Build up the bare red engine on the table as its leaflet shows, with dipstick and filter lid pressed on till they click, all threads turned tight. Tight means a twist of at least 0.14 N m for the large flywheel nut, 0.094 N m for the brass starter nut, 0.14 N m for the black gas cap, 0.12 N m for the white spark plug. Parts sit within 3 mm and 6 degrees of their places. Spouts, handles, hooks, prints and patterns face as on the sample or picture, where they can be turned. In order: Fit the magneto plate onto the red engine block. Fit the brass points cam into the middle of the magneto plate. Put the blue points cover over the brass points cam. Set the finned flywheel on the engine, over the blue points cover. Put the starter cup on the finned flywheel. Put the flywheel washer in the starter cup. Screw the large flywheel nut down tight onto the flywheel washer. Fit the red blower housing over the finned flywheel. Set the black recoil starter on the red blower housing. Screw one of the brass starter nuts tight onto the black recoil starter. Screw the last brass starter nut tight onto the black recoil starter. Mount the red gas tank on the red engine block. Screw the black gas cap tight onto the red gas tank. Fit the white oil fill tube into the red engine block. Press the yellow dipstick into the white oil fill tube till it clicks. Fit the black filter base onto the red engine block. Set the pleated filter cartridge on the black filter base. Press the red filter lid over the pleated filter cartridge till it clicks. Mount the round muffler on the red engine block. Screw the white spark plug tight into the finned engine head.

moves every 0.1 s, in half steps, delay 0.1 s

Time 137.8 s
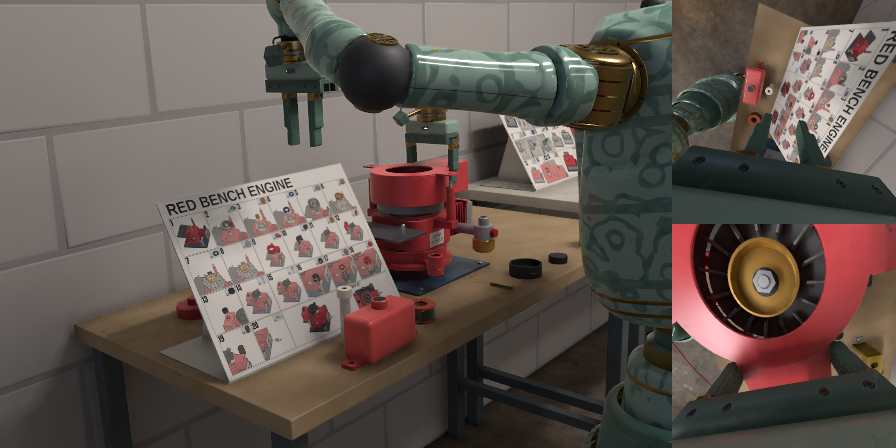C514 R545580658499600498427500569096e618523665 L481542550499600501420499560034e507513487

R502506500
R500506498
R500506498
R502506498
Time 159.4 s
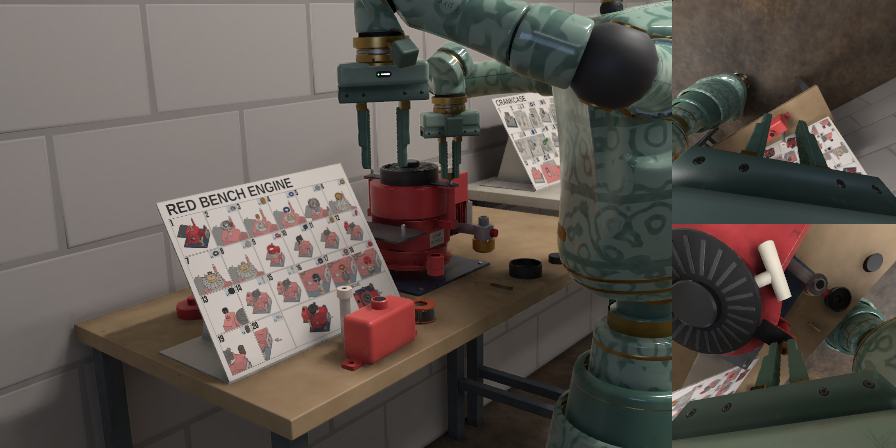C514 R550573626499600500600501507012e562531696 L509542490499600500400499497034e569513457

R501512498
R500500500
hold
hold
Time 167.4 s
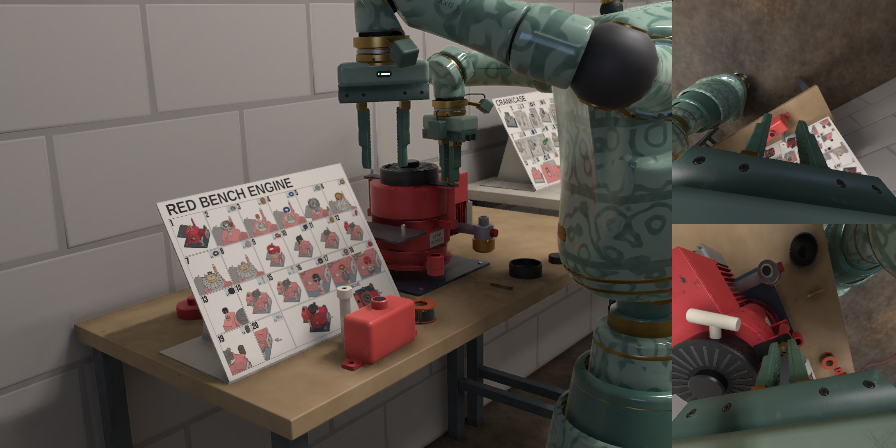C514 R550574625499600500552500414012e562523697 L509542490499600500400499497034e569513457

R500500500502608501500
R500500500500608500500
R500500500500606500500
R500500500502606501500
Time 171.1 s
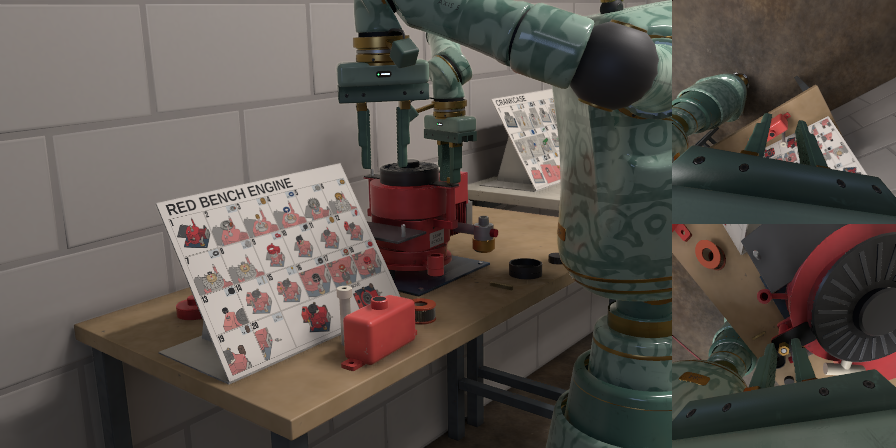C514 R550574625500600500442500582022e564497693 L509542490499600500400499497034e569513457

R501500498501392498500
R501498498500394500500
R502498501500394500500
R502500501500394500500
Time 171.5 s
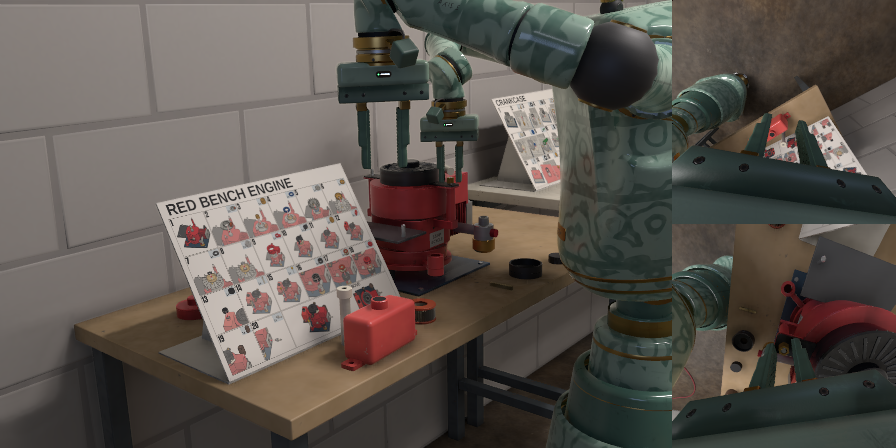C514 R550574625500600501401500514022e563504694 L509542490499600500400499497034e569513457

R500500500500394500500
R500500500500392500500
R500500500500392500500
R502500501500394500500
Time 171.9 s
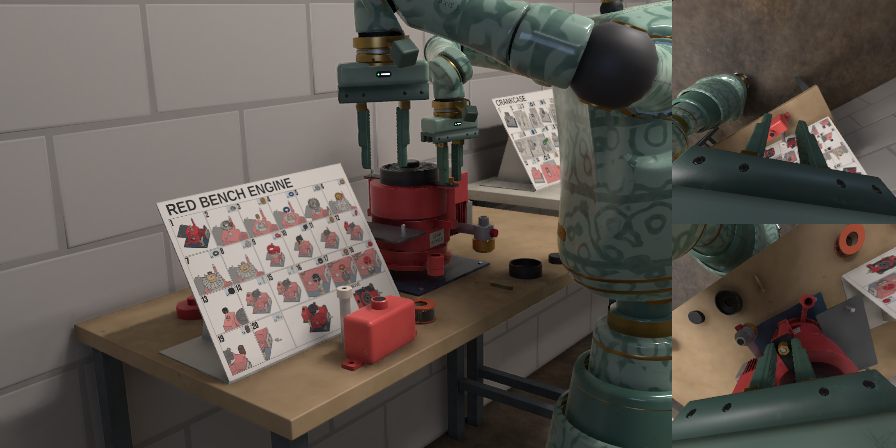C514 R550574625499600501421500439022e562510696 L509542490499600500400499497034e569513457

R502500501500394500500
R500500500500394500500
R500500500500394500500e499538502
R500498500500392500500
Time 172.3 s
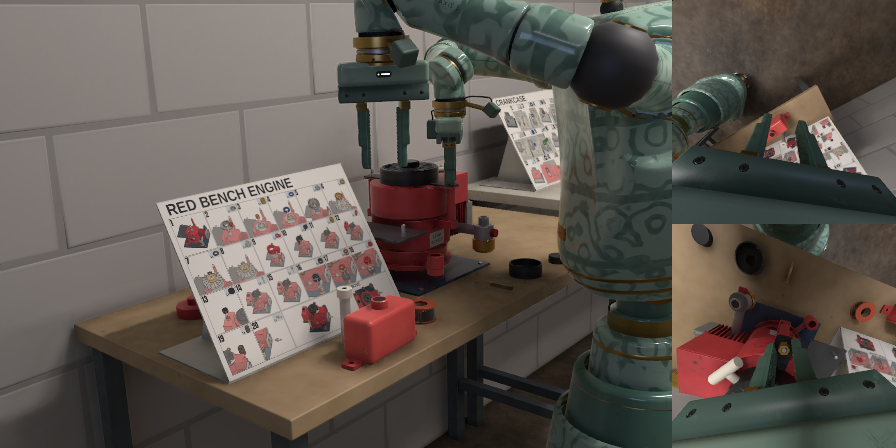C514 R550574626499600500489500401022e562516697 L509542490499600500400499497034e569513457

R503500499500392500500
R503500499500394500500
R500500500501394498500
R500500500501400498500
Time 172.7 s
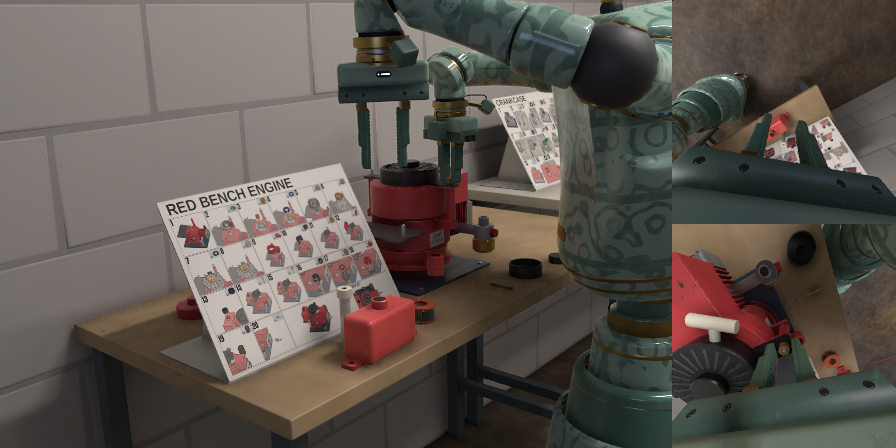C514 R550574625499600500564501423022e562524697 L509542490499600500400499497034e569513457

R500500500500438500500
R502500501500478500500
R502498501
hold
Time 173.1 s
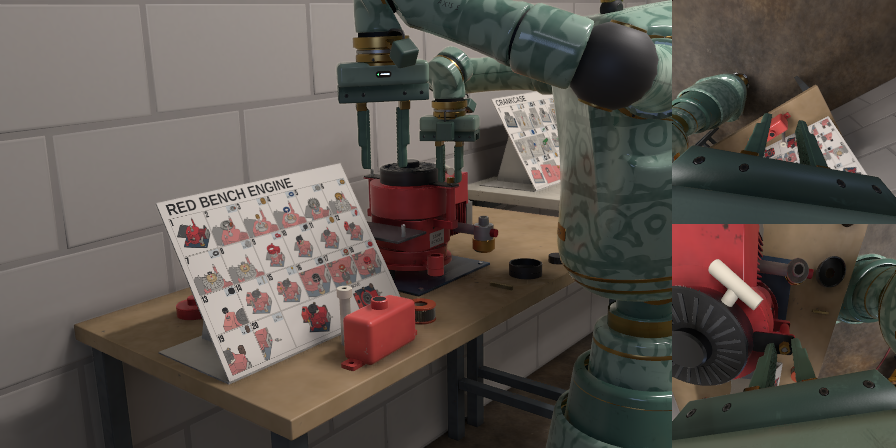C514 R550574626499600500593501462022e562527697 L509542490499600500400499497034e569513457

R501500498500502500478
hold
R502498501500510500500
R500498500499546502500
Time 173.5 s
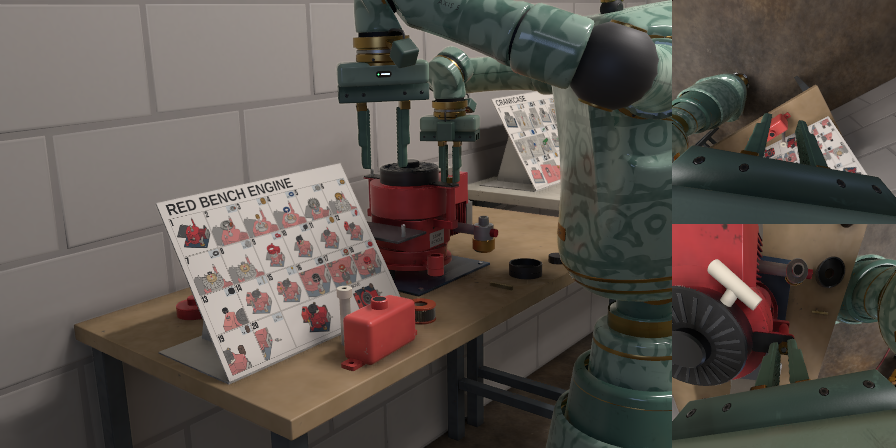C514 R550574625499600500592501462012e562527696 L509542490499600500400499497034e569513457

R500498500499584502500
R500500500500602500500
R502500501500606500500
R502500501500606500500
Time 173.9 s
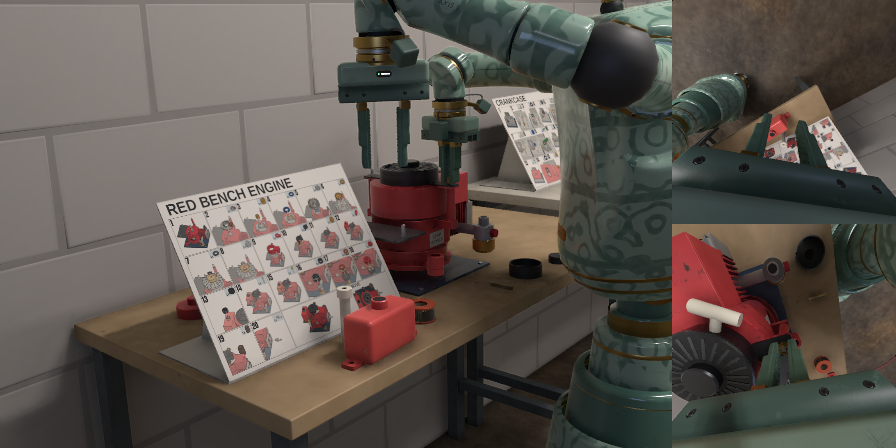C514 R550574625499600500560500420012e562523697 L509542490499600500400499497034e569513457

R502500501500606500500
R502500501502608501500
R502500501502608501500
R502500501500606500500
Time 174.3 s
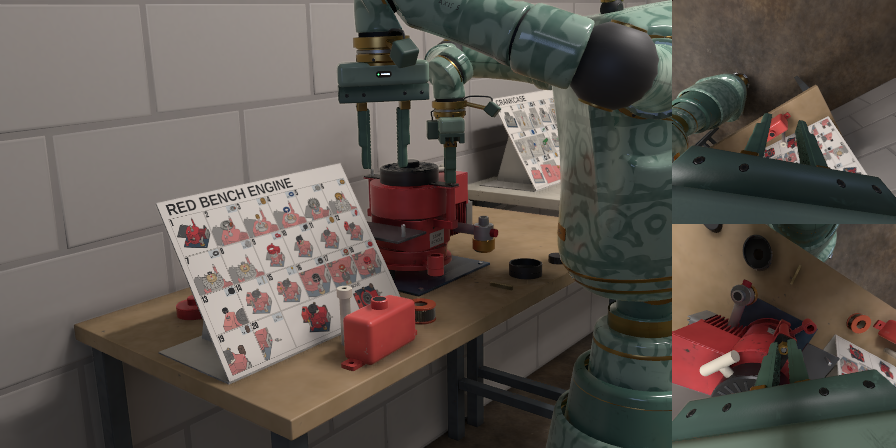C514 R550574625499600500485500401012e562516697 L509542490499600500400499497034e569513457

R500500500500606500500
R500500500502606501500
R500500500502608501500
R501500498500606500500
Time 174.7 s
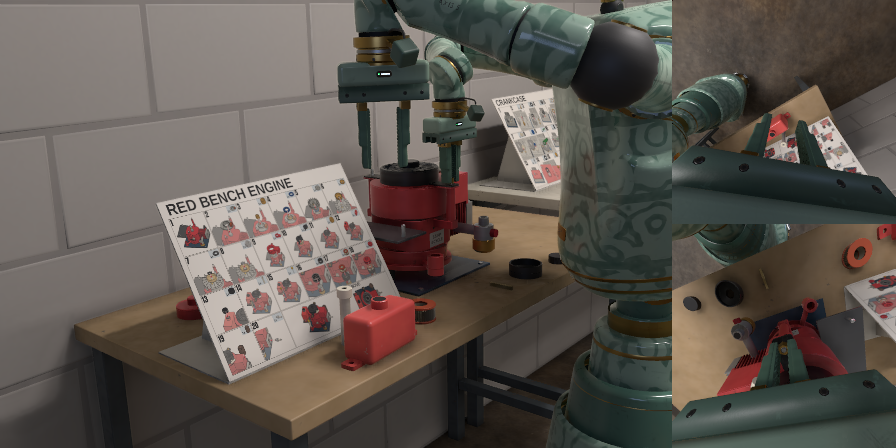C514 R550575626499600500418500443012e562510696 L509542490499600500400499497034e569513457

R501500498500606500500
R501500498500606500500
R501500498500606500500
R500500500500608500500
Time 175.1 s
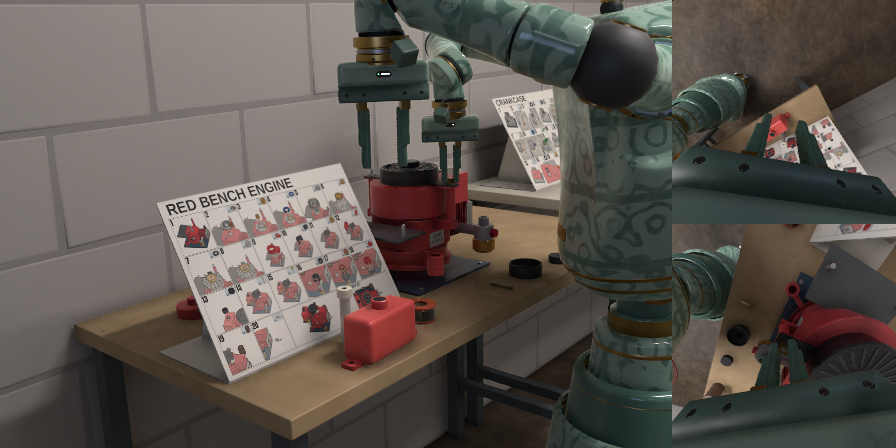C514 R550575626500600500402500519012e563503695 L509542490499600500400499497034e569513457

R500500500500608500500
R500500500500606500500
R500500500502606501500
R500500500502606501500
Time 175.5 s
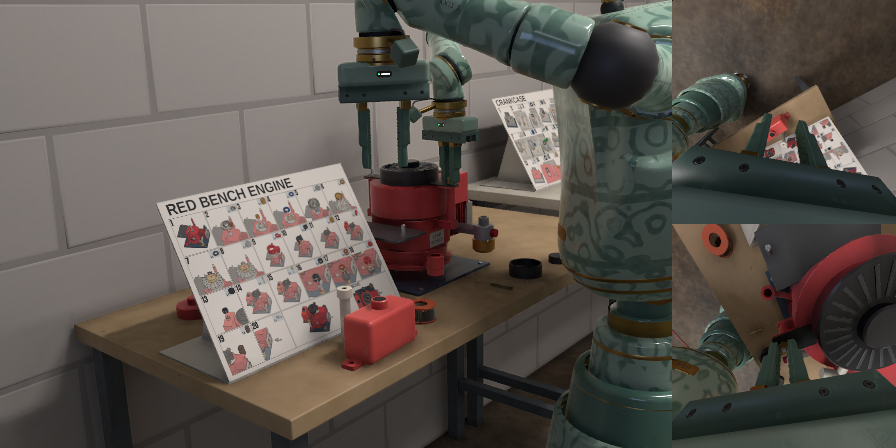C514 R550575625500600500446500584012e564497693 L509542490499600500400499497034e569513457

R500500500501608503500
R500500500499606502500
R500500500500606500500
R500500500500606500500
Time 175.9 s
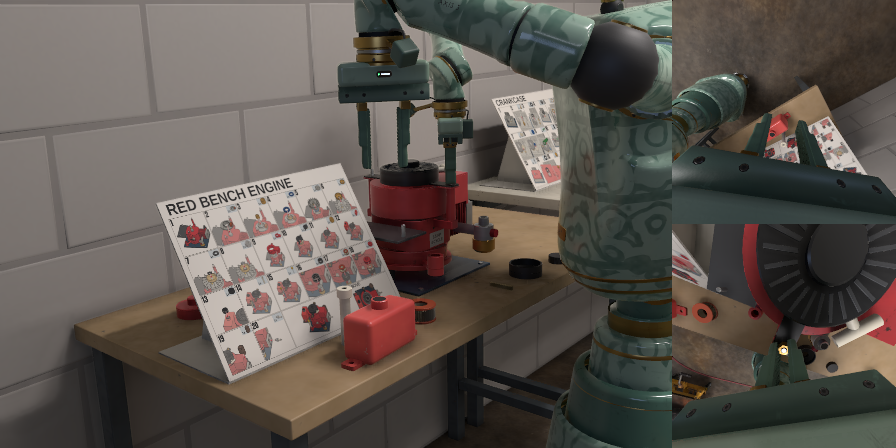C514 R550575625500600500523500597012e565490689 L509542490499600500400499497034e569513457

R500498500500600500500e506472485
R500498500500562500500
R500498500502522501500
hold
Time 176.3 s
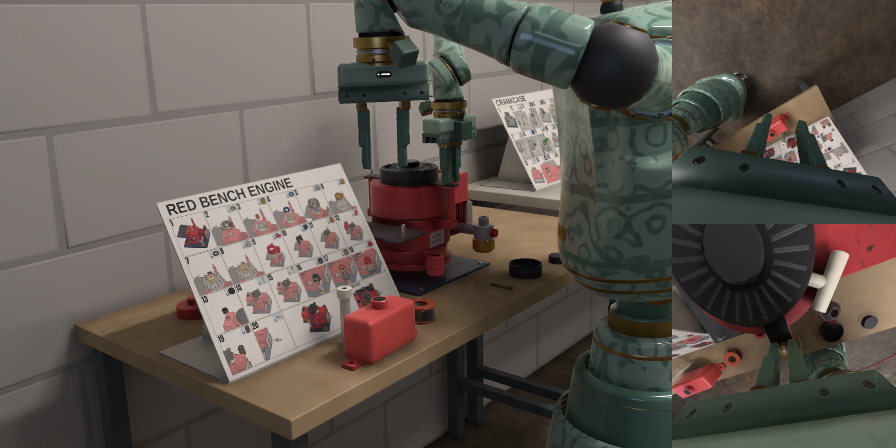C514 R550575625500600499578500562012e566484686 L509542490499600500400499497034e569513457

hold
R500498500500498500510
R500498500500488500500
R502500501500452500500
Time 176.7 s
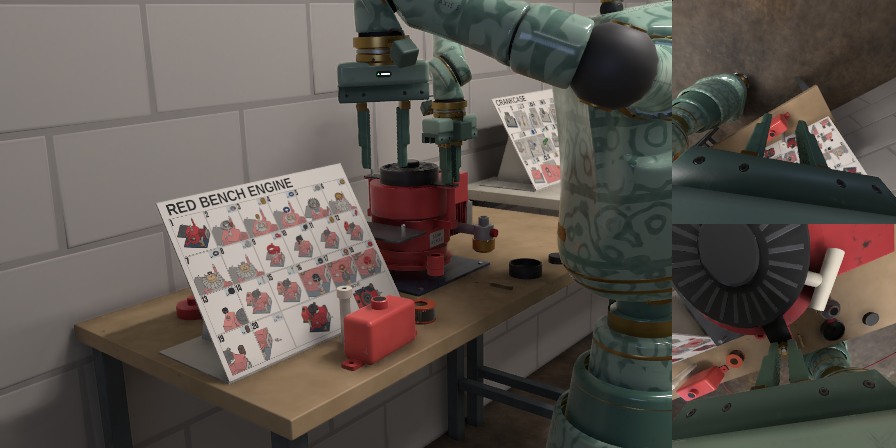C514 R550575625500600500579500561022e566484686 L509542490499600500400499497034e569513457

R502500501500414500500
R502500501500396500500
R500500500500390500500
R500500500500388500500
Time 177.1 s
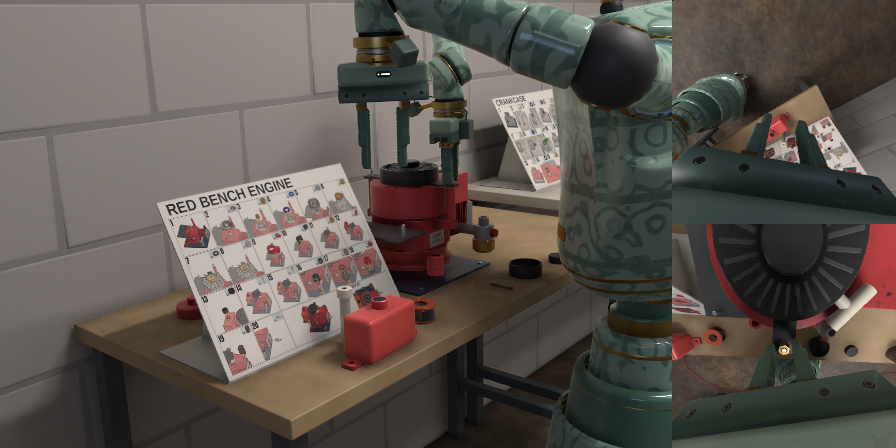C514 R550575625500600500536500593022e565489689 L509542490499600500400499497034e569513457

R500500500500388500500
R502500501500390500500
R502498501500388500500
R500498500501388498500
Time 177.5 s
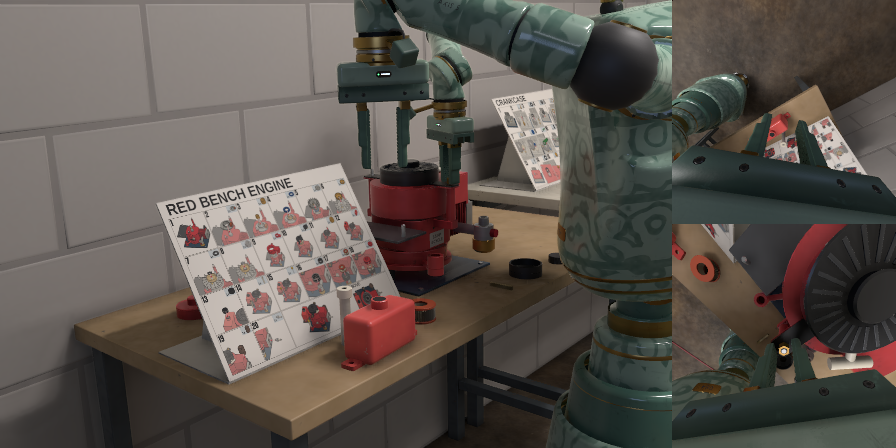C514 R550575625500600500455500589022e564496692 L509542490499600500400499497034e569513457

R500500500501390498500
R500500500500390500500
R502500501500388500500
R502500501500388500500
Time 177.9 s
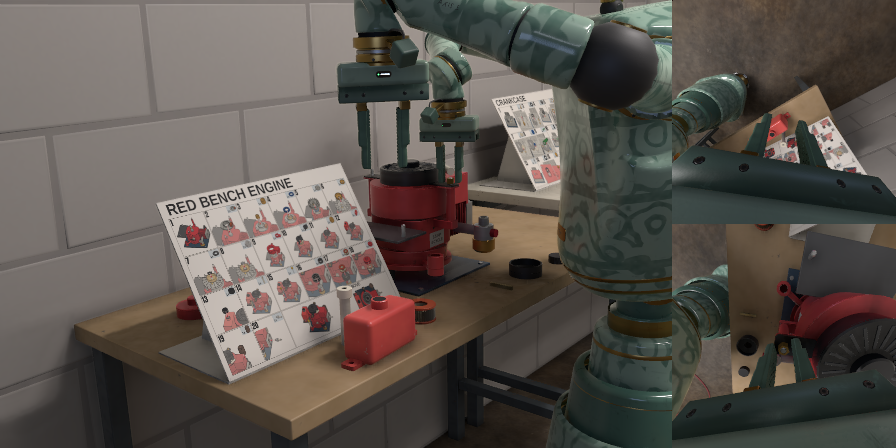C514 R550574625500600500404500526022e563503694 L509542490499600500400499497034e569513457

R501500498500388500500
R501500498500390500500
R502500501500390500500
R502500501500388500500
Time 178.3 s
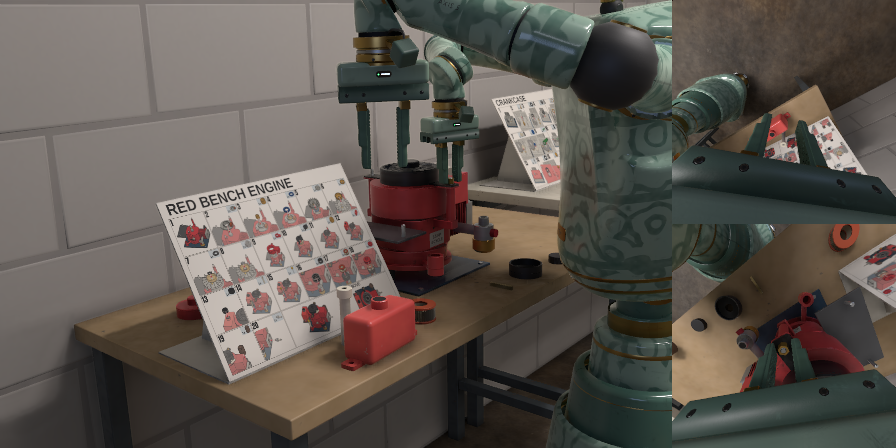C514 R550575625499600500416500446022e562509696 L509542490499600500400499497034e569513457

R502500501500388500500
R500500500500390500500
R500500500500398500500e499536502
R500500500500434500500
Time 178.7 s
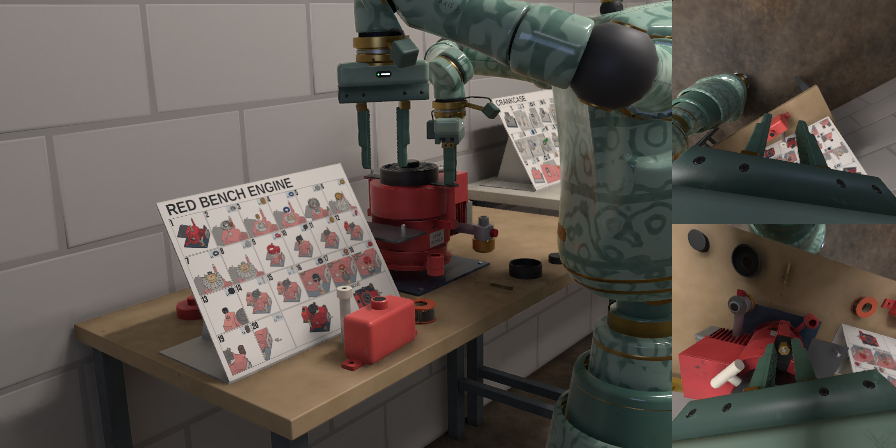C514 R550575626499600500484500401022e562516697 L509542490499600500400499497034e569513457

hold
hold
hold
R503498499500502500478
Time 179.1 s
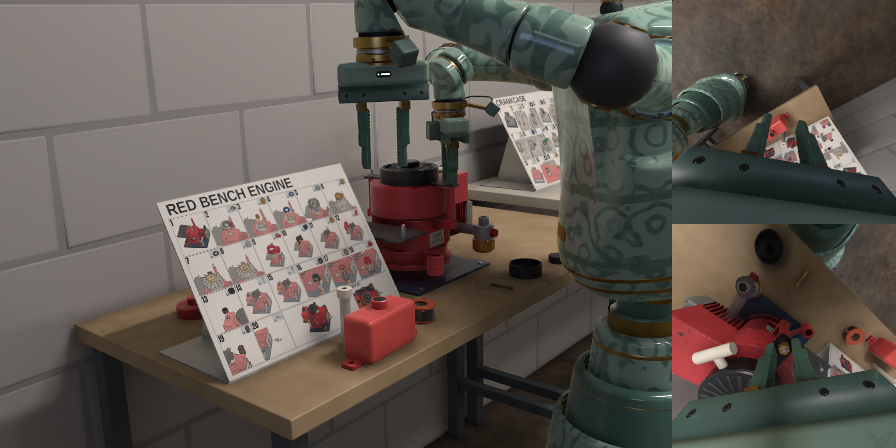C514 R550575626499600500513500401022e562519697 L509542490499600500400499497034e569513457

R502498501500510500500
R500500500500548500500
R500500500500586500500
R500500500500604500500
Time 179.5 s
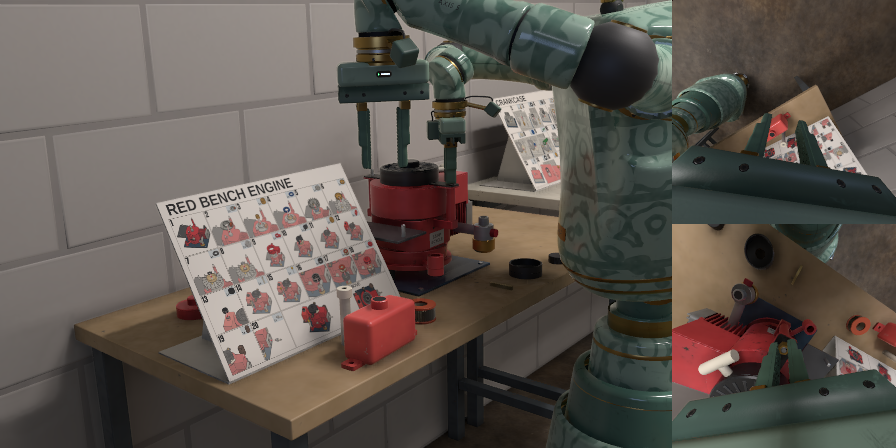C514 R550575625499600500488500401012e562518697 L509542490499600500400499497034e569513457

R500500500500610500500
R500500500500612500500
R500500500502610501500
R500500500502610501500
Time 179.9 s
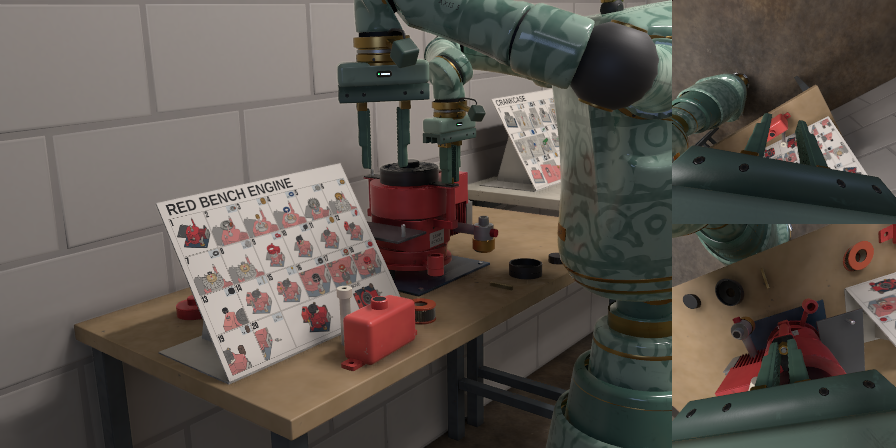C514 R550575625500600500419500441012e562512696 L509542490499600500400499497034e569513457

R500500500500610500500
R500500500500612500500
R500500500500612500500
R500500500502610501500
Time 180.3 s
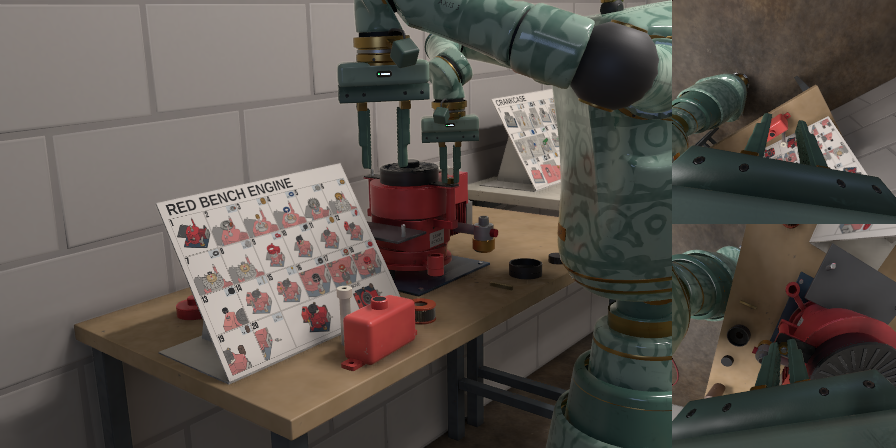C514 R550575625500600500402500520012e563505695 L509542490499600500400499497034e569513457

R500500500502610501500
R500500500501610503500
R500500500499612502500
R500500500500612500500
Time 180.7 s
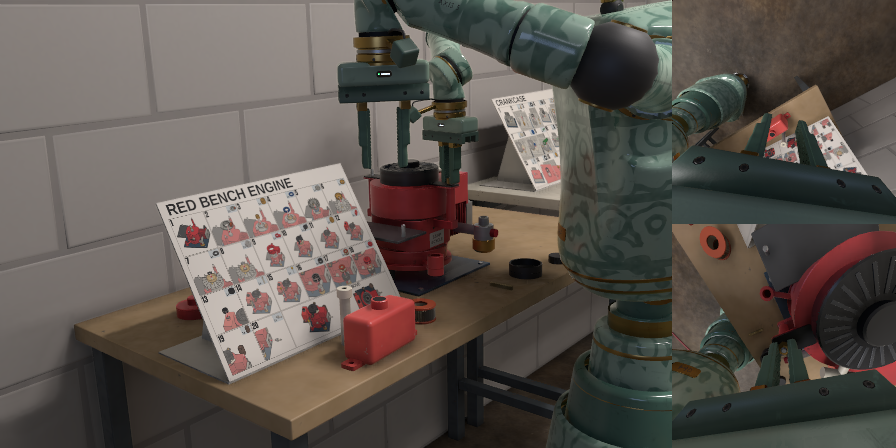C514 R550575625500600500449500586012e563498693 L509542490499600500400499497034e569513457

R500500500500610500500
R500500500500610500500
R500500500502612501500
R500500500502612501500
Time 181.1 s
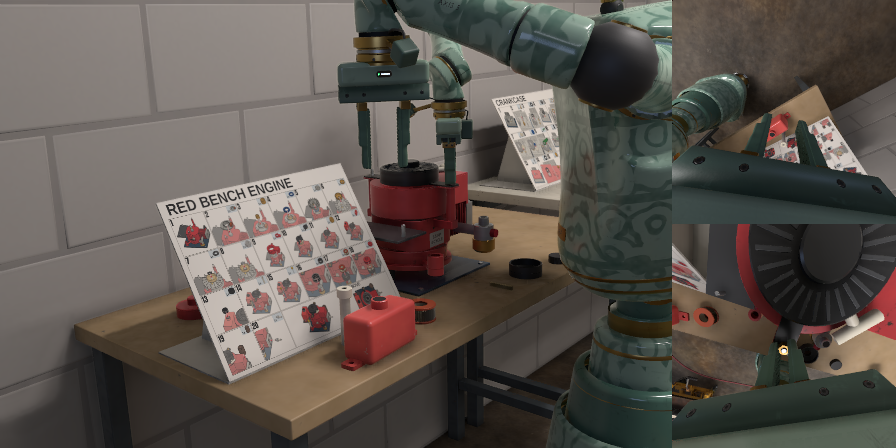C514 R550575625500600500530500595012e565491690 L509542490499600500400499497034e569513457

R500500500500602500500
R500500500500564500500
hold
hold
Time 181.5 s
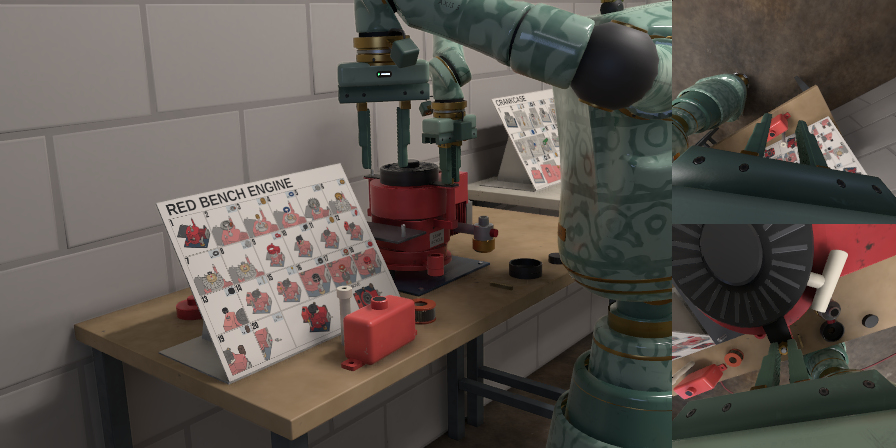C514 R550575625500600500579500562012e566484686 L509542490499600500400499497034e569513457

R500500500502500501500
hold
hold
R500500500500498500510
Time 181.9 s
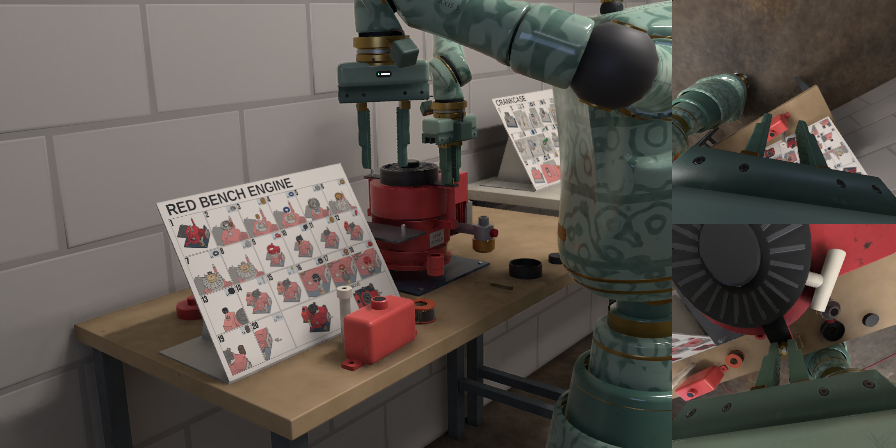C514 R550575625500600500579500562012e566484686 L509542490499600500400499497034e569513457

R500500500500488500500
R500500500500452500500
R502498501500414500500
R502498501500396500500
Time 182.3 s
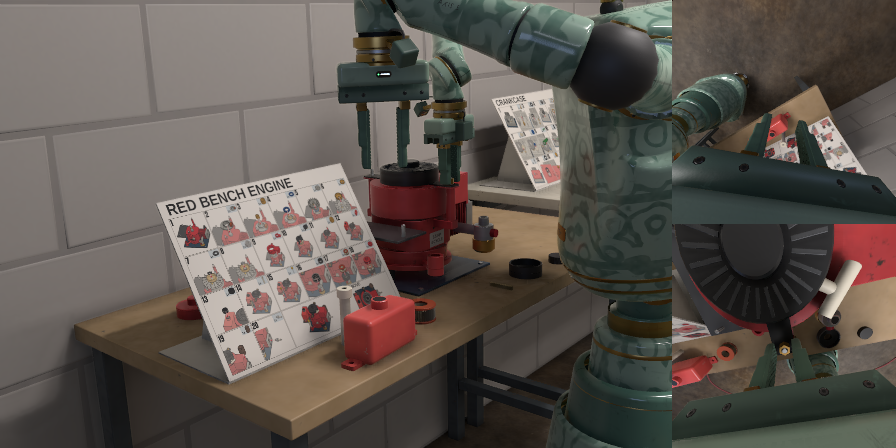C514 R550575625500600500561500579022e565485687 L509542490499600500400499497034e569513457

R502500501500390500500
R500500500500388500500
R500500500500388500500
R500500500500390500500
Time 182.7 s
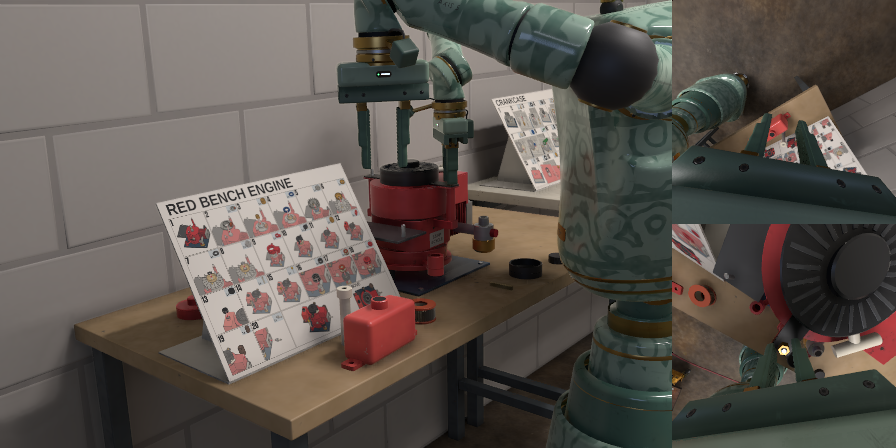C514 R550575625500600500483500599022e564493691 L509542490499600500400499497034e569513457

R502500501501390498500
R502500501501390498500
R500500500500390500500
R500500500500390500500
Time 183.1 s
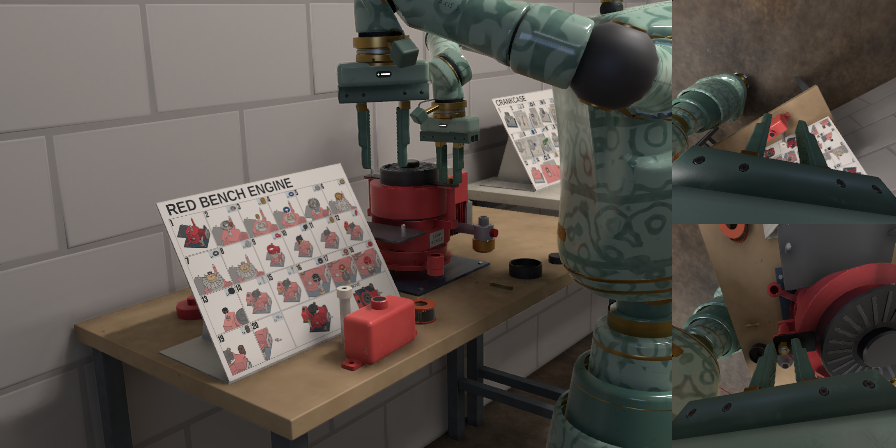C514 R550575625500600500416500554022e563500693 L509542490499600500400499497034e569513457

R503498499500388500500
R503498499500388500500
R500500500500390500500e498536508
R500500500500390500500
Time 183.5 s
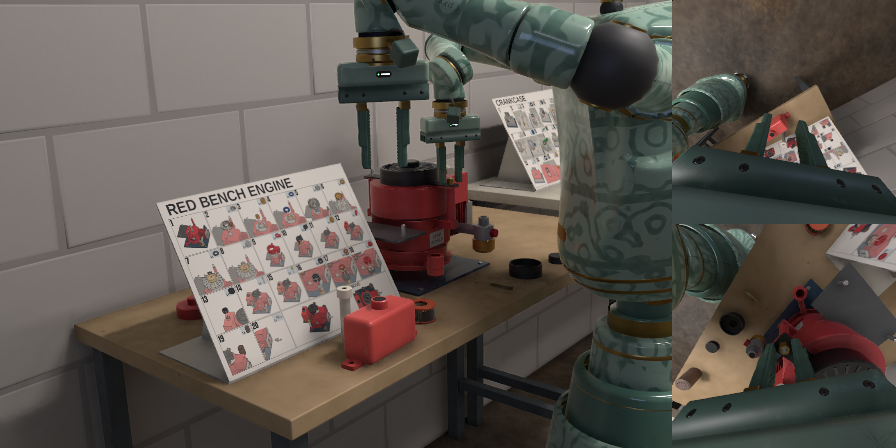C514 R550575625499600500404500473022e563506695 L509542490499600500400499497034e569513457

R500500500500388500500
R502500501500388500500
R502500501500390500500
R500500500500390500500
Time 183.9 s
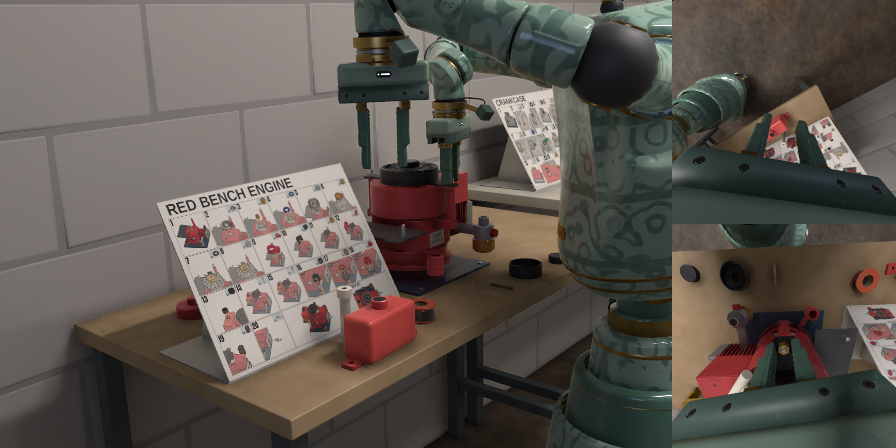C514 R550575626499600500455500411022e562514697 L509542490499600500400499497034e569513457

R500500500500396500500
R500500500500434500500
hold
hold
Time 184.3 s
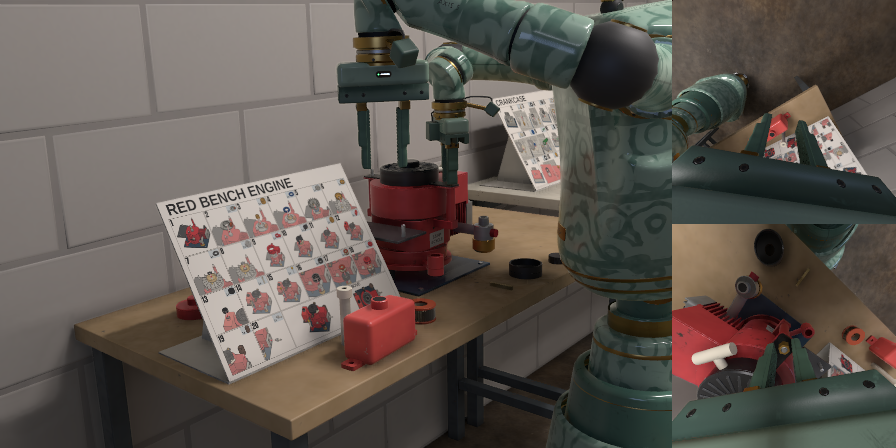C514 R550575626499600500514500401022e562519697 L509542490499600500400499497034e569513457

R503498499
R503498499500500500478
R502500501500502500500
R500500500500512500500
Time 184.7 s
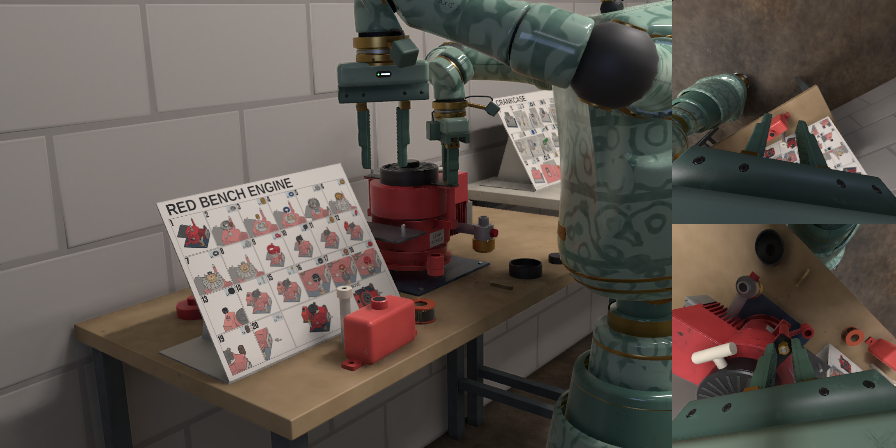C514 R550575625499600500514500401013e562519697 L509542490499600500400499497034e569513457

R500500500500548500500
R500500500500586500500
R500500500500604500500
R500500500500610500500
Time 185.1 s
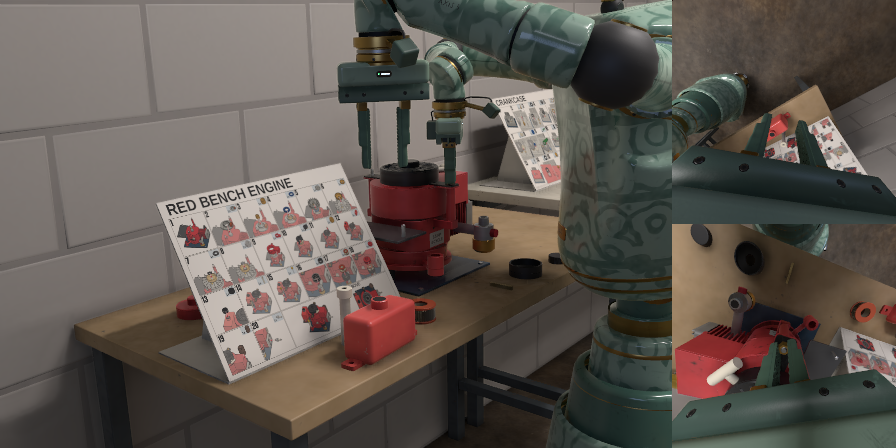C514 R550575625499600500470500405012e562516697 L509542490499600500400499497034e569513457

R500500500502610501500
R500500500502610501500
R500500500500612500500
R500500500500612500500
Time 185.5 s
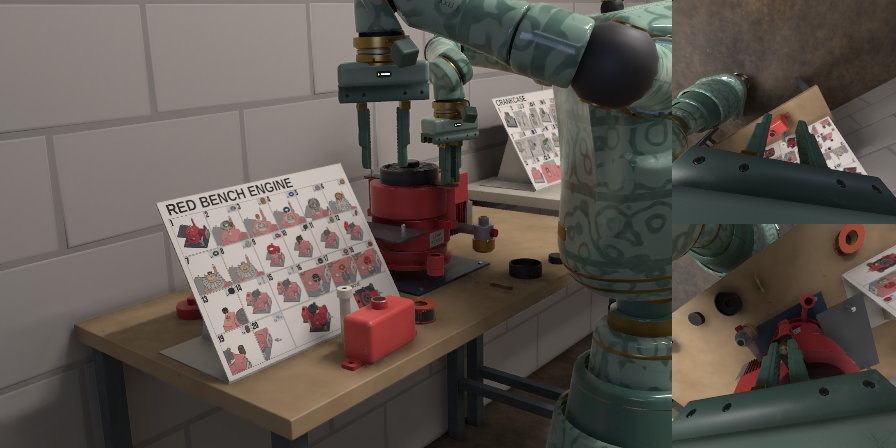C514 R550575625500600500409500458012e562509696 L509542490499600500400499497034e569513457

R500500500500612500500
R500500500500612500500
R500500500502610501500
R500500500502610501500
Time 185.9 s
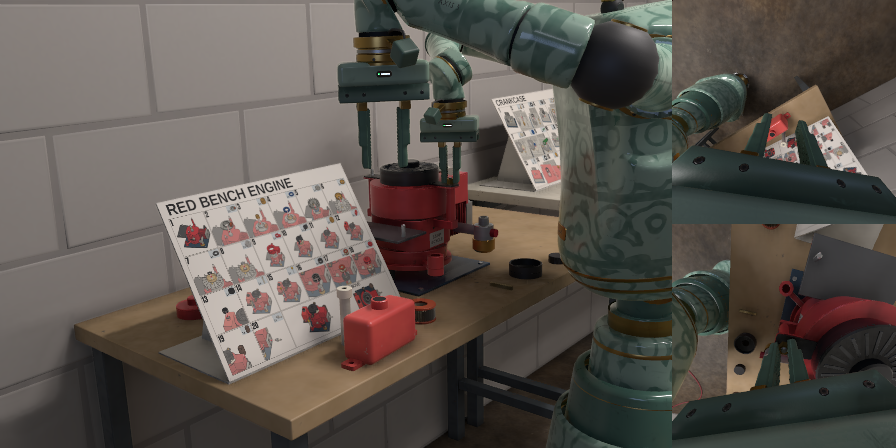C514 R550575625500600500408500540012e563503694 L509542490499600500400499497034e569513457

R500500500500612500500
R500500500499612502500
R500500500501612503500
R500500500502610501500
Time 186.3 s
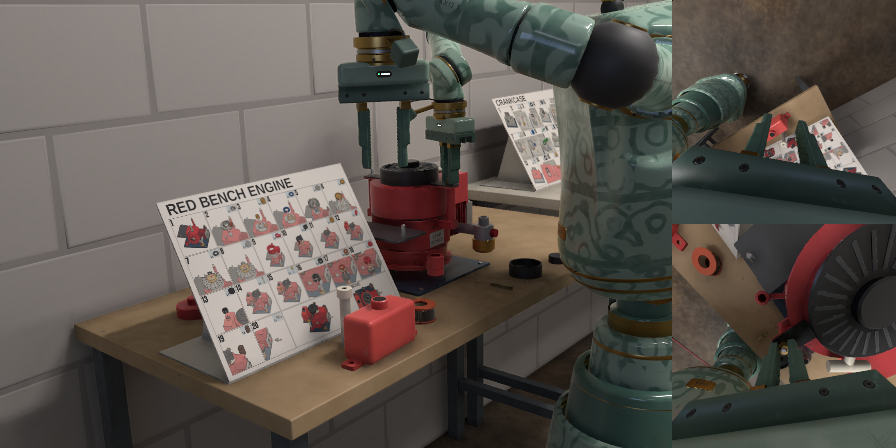C514 R550575625500600500468500595012e564496692 L509542490499600500400499497034e569513457

R500500500500610500500
R500500500500612500500
R500500500500612500500
R500500500500604500500e506472482
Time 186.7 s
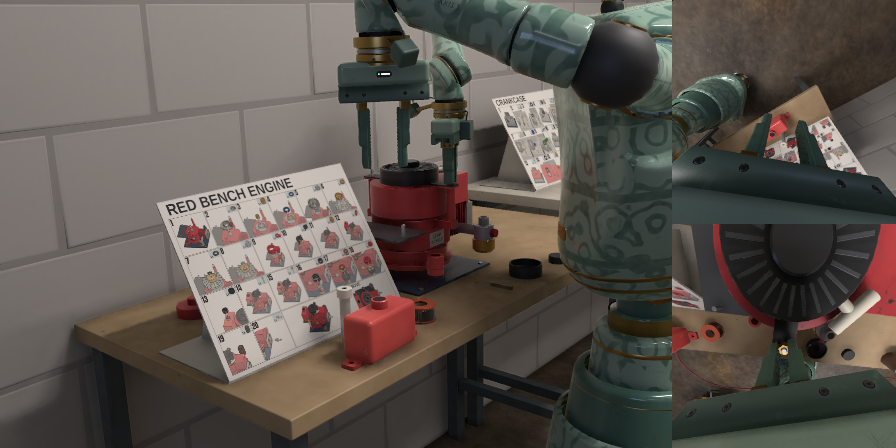C514 R550575625500600500549500587012e565489689 L509542490499600500400499497034e569513457

R500500500502564501500
R500500500502522501500
hold
hold
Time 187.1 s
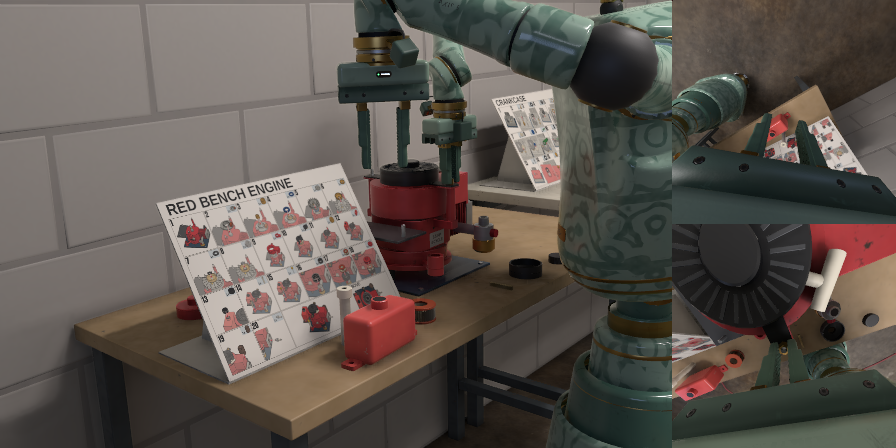C514 R550575625500600500579500561012e566484686 L509542490499600500400499497034e569513457

R500500500500498500510
R500500500500488500500
R500500500500452500500
R502500501500414500500
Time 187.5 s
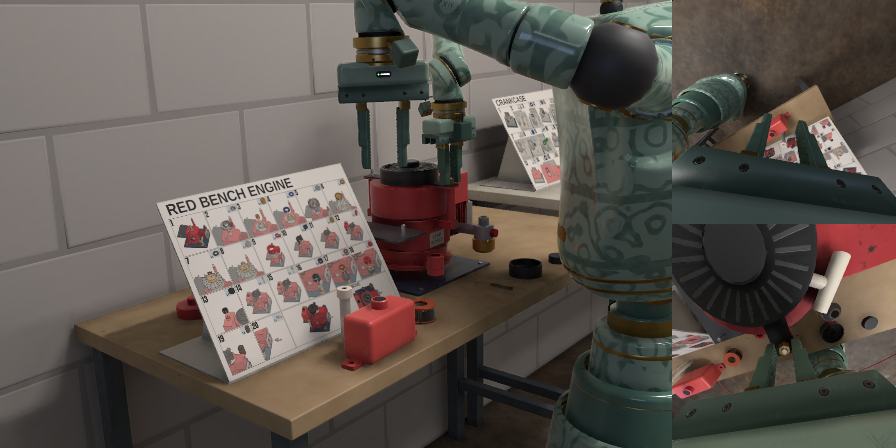C514 R550575625500600500573500568022e565485686 L509542490499600500400499497034e569513457

R502500501500396500500
R502500501500390500500
R500498500500388500500
R500498500500390500500
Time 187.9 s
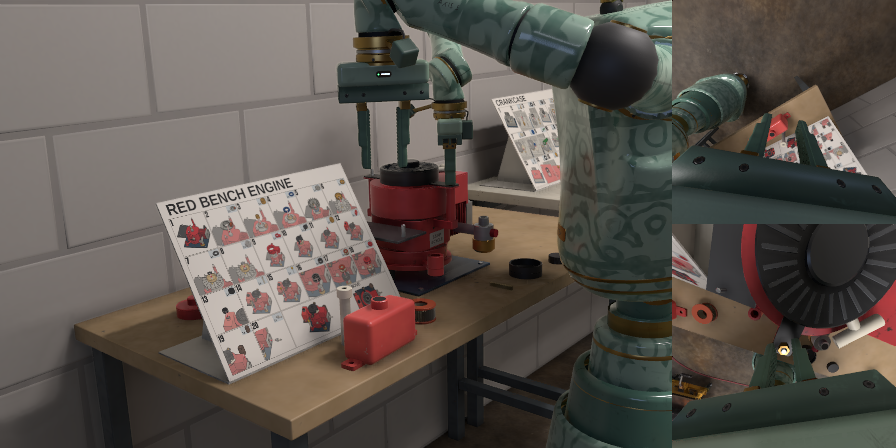C514 R550575625500600500504500600022e564491690 L509542490499600500400499497034e569513457

R502500501500390500500
R502500501500390500500
R500500500500388500500
R500500500501388498500
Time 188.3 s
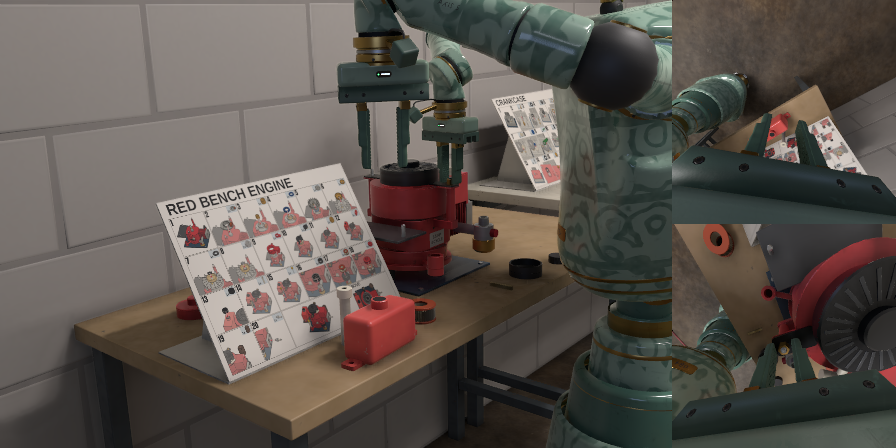C514 R550575625500600500429500570022e564498693 L509542490499600500400499497034e569513457

R502500501501388498500
R502500501500388500500
R500500500500390500500
R501500498500390500500
